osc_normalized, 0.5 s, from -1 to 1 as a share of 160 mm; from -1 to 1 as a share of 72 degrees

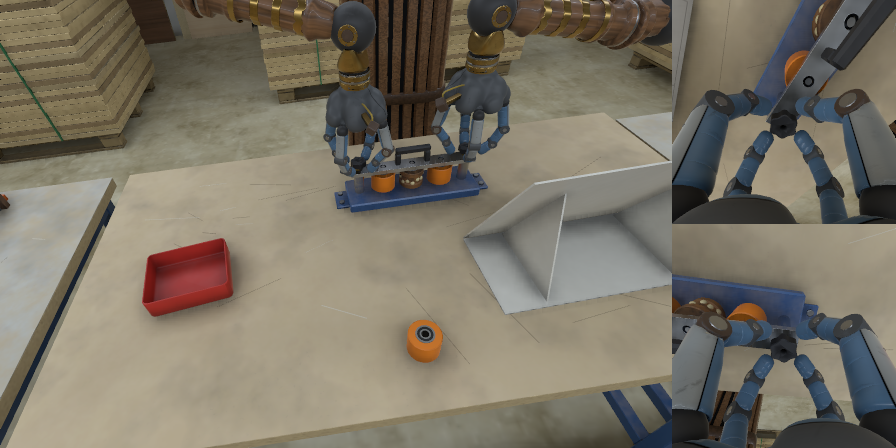R 566 -145 110, 0 0 -100, -50 -87 0, 47, tips 0 -34 178, 33 0 178, 0 33 178, -33 0 178. L 532 103 110, 0 0 -100, -11 -99 0, 47, tips 0 33 179, 33 0 178, 0 -34 178, -32 0 178. Base. Camera 1288 -147 612, -72 -6 -69, -1 100 -8

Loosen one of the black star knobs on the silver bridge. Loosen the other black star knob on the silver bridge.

[0.001, -0.001, 0.002, 0.000, -0.004, -0.604, 0.50, 0.000, 0.000, 0.000, 0.007, 0.000, 0.000, 0.000, 0.000, 0.000, 0.000, 0.000, 0.000, -0.002, -0.001, -0.003, 0.002, 0.002, -0.623, 0.50, 0.000, 0.007, -0.001, 0.004, 0.000, 0.006, 0.002, 0.007, -0.001, 0.000, 0.000, 0.000, 0.000, 0.000, 0.000]
